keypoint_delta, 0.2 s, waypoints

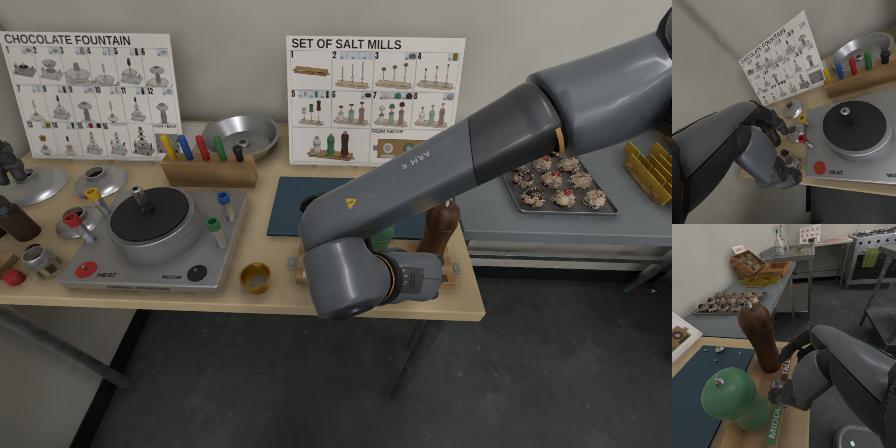R 116 437 304, 1 75 66, 99 10 -13, 25, tips 16 18 124, 26 74 125, 6 44 75, -13 40 67. L -444 288 315, -1 100 0, 46 0 -89, 56, tips 17 -10 124, 27 -83 125, 6 -83 124, -13 -40 66. Base. Head 0 49. Camera 1393, 0 75 66, 100 0 0

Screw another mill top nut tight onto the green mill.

R498520502508494510515497501t500500500i500500500m500500500r500500500 L501500500501499497497499505t500500500i500501500m500499500r500500499 B500500500
